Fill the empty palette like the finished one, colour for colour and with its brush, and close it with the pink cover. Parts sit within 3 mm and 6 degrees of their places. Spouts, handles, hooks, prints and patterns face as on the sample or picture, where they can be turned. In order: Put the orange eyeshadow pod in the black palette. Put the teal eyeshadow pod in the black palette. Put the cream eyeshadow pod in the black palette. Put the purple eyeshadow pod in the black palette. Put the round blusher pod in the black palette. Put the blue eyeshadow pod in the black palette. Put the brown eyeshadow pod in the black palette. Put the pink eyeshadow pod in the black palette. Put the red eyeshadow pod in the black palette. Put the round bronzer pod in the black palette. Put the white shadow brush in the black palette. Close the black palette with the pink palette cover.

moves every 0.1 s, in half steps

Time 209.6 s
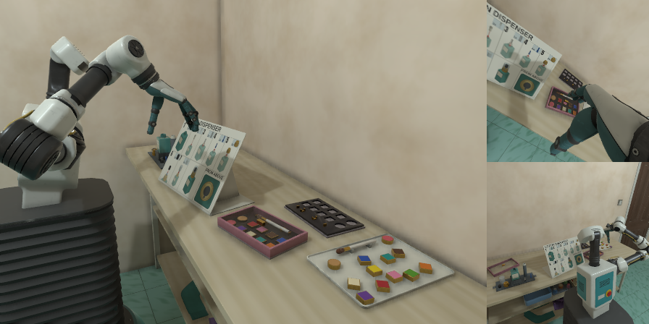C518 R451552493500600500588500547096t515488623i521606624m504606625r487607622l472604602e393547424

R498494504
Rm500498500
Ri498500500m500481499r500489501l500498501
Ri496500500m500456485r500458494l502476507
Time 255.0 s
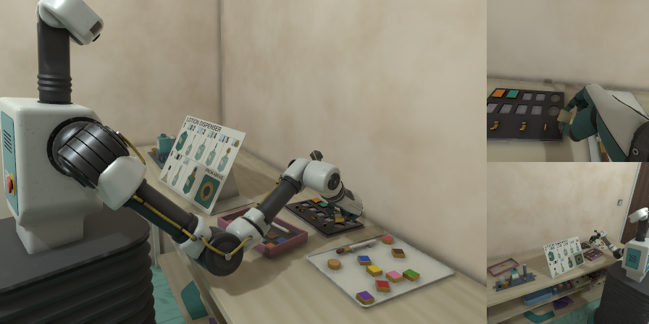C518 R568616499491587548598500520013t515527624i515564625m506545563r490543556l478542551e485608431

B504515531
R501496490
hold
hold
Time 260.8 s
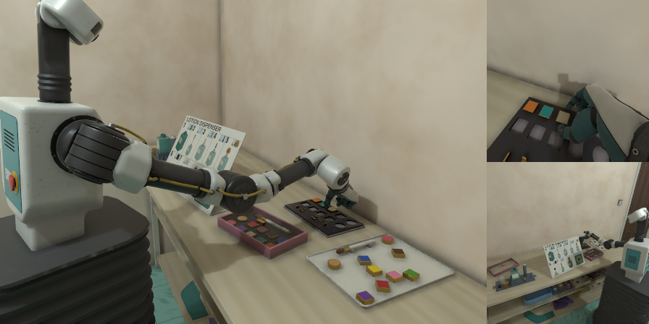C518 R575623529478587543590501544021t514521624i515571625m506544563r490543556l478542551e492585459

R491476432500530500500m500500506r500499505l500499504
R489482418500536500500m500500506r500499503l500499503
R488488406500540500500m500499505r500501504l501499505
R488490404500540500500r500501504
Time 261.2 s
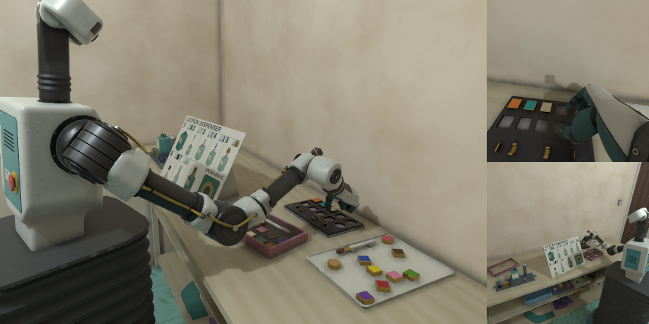C518 R573620513489587547598501521020t515522624i515572625m506544571r490541561l478540555e487601448

R490490404500540500500m500500502r500501503l501500504
R488492404500540500500m500500502r500500502l500500502
R490492404500540500500
R490492406500540500500r500499501l500500501
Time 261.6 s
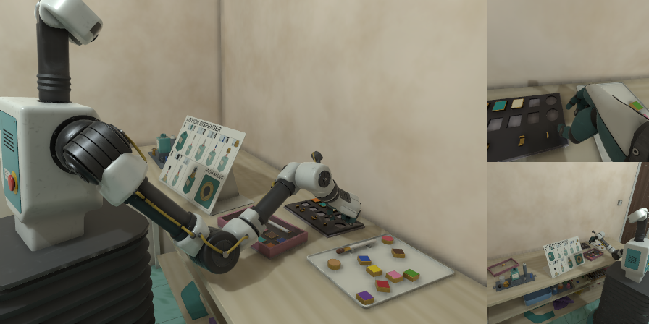C518 R572619494503587549600501493020t515522624i515572625m507543574r490542565l479539559e483611434

R490492406500540500500r500499501
R490494406498540500500
R490494406498540500500r500499501
R490496406498542500500
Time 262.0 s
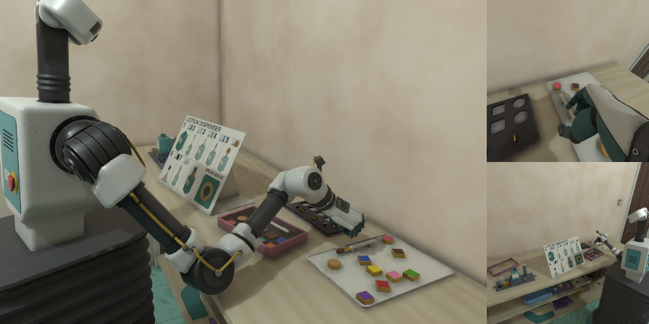C518 R571618477515587546595500469020t515522624i515572625m507543574r490541565l478539560e480614420

R490496404500542500500
R490498406500540502500
R490498408500540502500
R490500408498540500500
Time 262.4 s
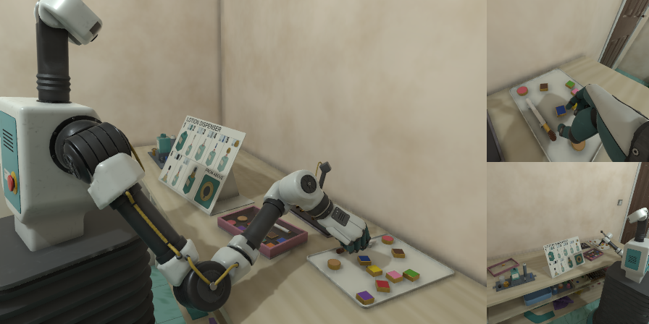C518 R570618455529587539580501440020t515522624i515572625m507543574r490540566l479539560e480614406

R490500408498540500500
R490500408498540500500
R492498408500540500500
R492500410500540500500
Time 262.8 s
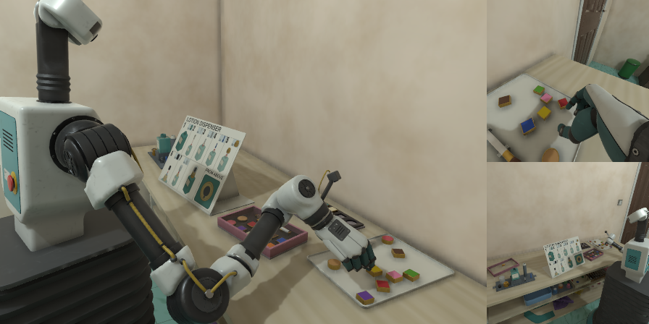C518 R569619436539587529560500420020t515522624i515572625m507543574r490540566l479539560e480609391

R492502420500536500500
R492506434498530500500
R494512455498520500500
R495518473500512500500
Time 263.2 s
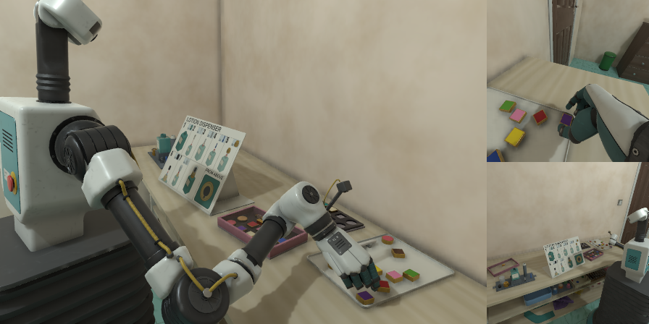C518 R568621422544587520542500409020t515522624i515572625m507543574r490540566l479539560e480603381

R497514490
hold
hold
hold
hold
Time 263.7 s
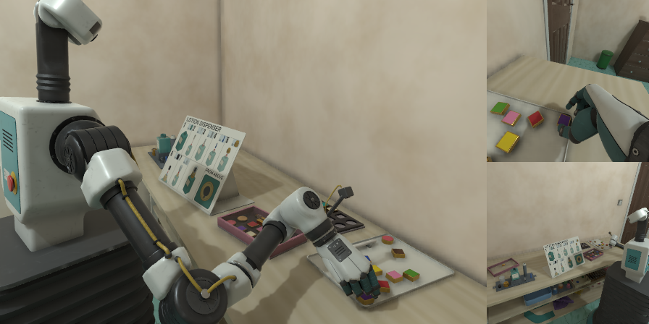C518 R568623420545587520540500408020t515522624i515572625m507543574r490540566l479539560e480603380

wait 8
R498508502500502500500
R498520502
R498526502
R498522500498500500500
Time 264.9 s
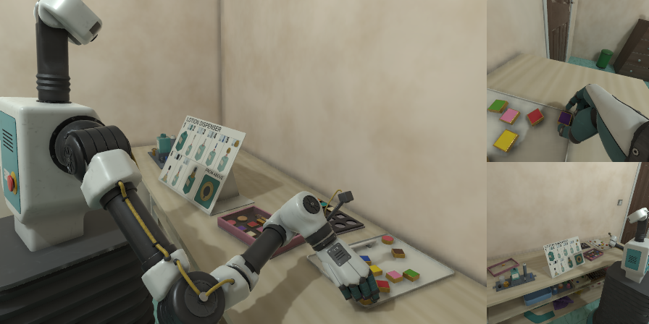C518 R568626421545587519539500408020t515522624i515572625m507543574r490540566l479539560e478605382

R498512500
R498502500
Ri500499500
Rt500504500i500495500
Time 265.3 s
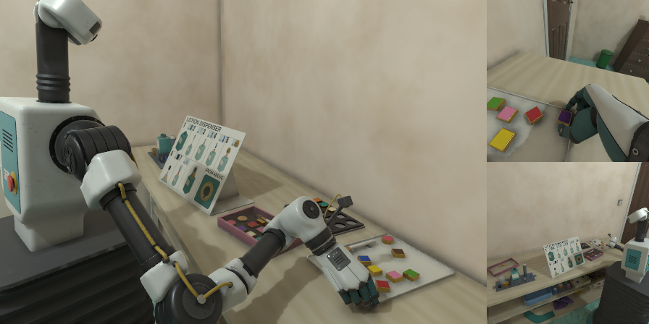C518 R568629420545587519539499408020t515522624i515572625m507543574r490540566l479539560e477607383

Ri501500500
Ri500501500
Rt500503500
Rt500503500
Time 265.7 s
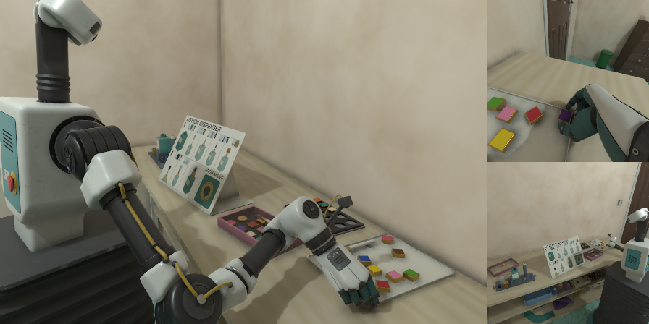C518 R568629420545588519539499408016t515526624i515572625m507543574r490540566l479539560e477606383

hold
Rt500503500
Rt500503500
hold
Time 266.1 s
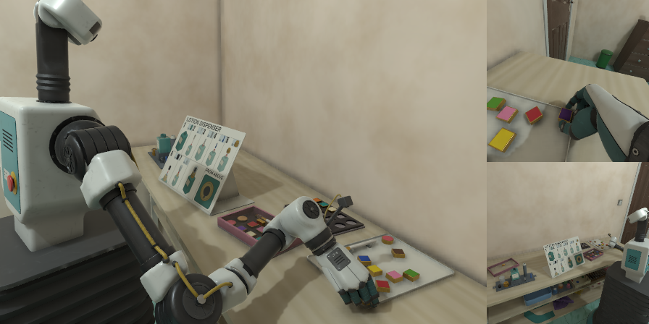C518 R568629420545588519539499408013t515530624i515572625m507543574r490540566l479539560e477606383

Rt500499500i500498500
Rt501503499i501494499m500500499r500500499l500500499
Rt501504499i501493499m500500497r500500497l501500497
hold
